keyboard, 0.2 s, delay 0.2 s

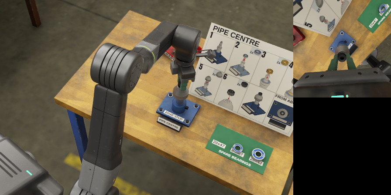R 138 1100 871, 0 100 0, 21 0 -98, 26. Base. Camera 1266, 1 81 59, 100 -1 0

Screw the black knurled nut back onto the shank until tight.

> e24 x26
